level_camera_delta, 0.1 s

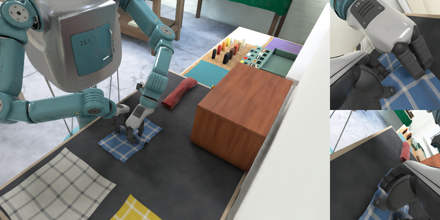R -127 671 636, 9 99 -6, 60 0 80, 27, tips 15 23 125, 21 68 126, 4 62 126. L -70 671 590, 4 100 -4, 60 1 80, 23, tips 15 -27 125, 21 -65 126, 4 -65 125. Base. Camera 687, 4 67 74, 100 -6 0

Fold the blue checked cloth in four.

R499504499500500501488t500507500i500494500m500494500 L502505502501500499489t500494500i500507500m500505500
